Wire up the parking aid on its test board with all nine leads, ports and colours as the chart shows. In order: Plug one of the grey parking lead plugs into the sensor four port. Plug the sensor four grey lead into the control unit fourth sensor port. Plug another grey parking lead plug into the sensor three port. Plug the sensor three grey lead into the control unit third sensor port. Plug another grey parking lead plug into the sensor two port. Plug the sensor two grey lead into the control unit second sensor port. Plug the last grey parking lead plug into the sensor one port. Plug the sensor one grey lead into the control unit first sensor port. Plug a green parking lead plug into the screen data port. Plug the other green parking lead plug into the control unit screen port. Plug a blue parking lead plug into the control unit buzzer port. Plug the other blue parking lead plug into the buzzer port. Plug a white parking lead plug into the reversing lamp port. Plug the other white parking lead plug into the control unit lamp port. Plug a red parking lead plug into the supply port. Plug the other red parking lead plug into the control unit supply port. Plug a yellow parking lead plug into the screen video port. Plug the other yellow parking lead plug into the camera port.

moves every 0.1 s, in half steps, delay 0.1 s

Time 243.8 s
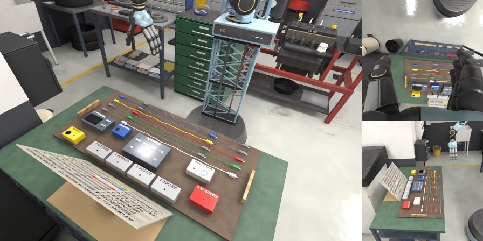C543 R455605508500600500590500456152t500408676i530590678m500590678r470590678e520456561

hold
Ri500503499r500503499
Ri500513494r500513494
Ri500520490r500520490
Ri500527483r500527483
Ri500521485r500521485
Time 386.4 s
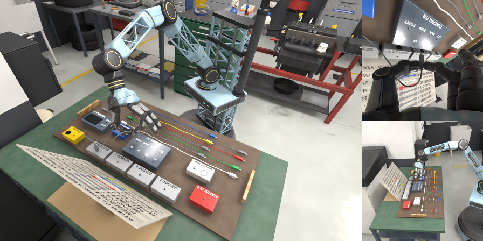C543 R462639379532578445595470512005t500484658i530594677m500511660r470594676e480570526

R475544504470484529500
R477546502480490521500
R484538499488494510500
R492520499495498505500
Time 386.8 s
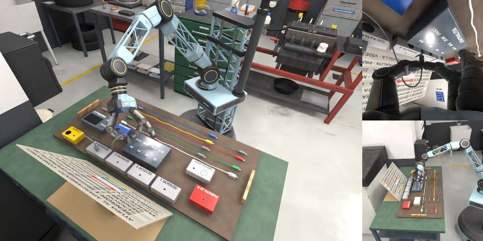C543 R457648379524572435596492526005t500484658i530594677m500511660r470594676e474573532

Rt500515490m500478486
R502500500500500500500t500512492i500497501m500483490r500497501
Rt500508495i500496501m500488494r500496502
Ri500498501m500489494r500498501
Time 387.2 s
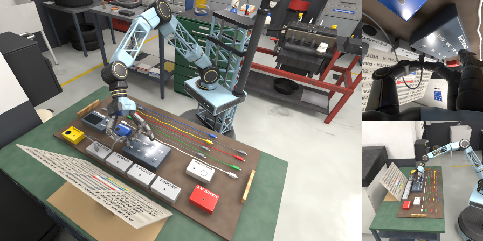C543 R456649379524571434596493527005t500484658i530593677m500511660r470593676e474573533

Ri500501500r500501500
R500506500498500500500i500502499
R500516502496500499500
R498522502494500499500
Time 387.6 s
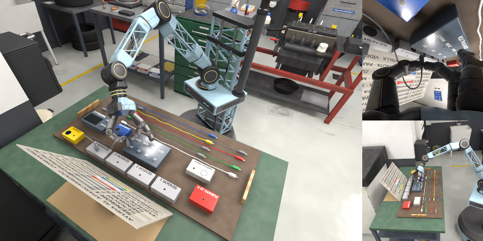C543 R456650379524571433596493527005t500483658i530593677m500511661r470593677e473574533

R498516502
R500510500
hold
hold
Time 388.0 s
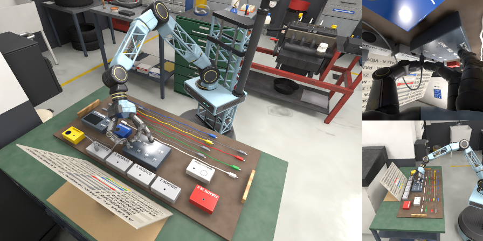C543 R456653379524569432596493527005t500484658i530593677m500511661r470593677e471575534

Rt500509494i500501500m500486492r500501499
Rt500511493m500484490
Rt500512492m500481488
Rt500514491m500479487r500501500
Ri500514492r500512494
Ri500515492r500515492
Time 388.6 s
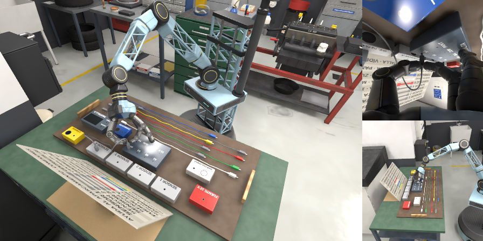C543 R456653379524569432596493527004t500484658i530597675m500511661r470597675e471575534

Ri500515492r500515492
Ri500514491r500514491
Ri500514490r500514490
Ri500512490r500513490
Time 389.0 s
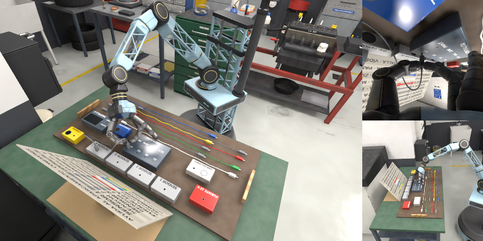C543 R456653379524569432596493527004t500484658i530618663m500511661r470617663e471575534

Ri500508493r500510492
Ri500505495
hold
hold
Rt500506497i500499500m500490495r500497503
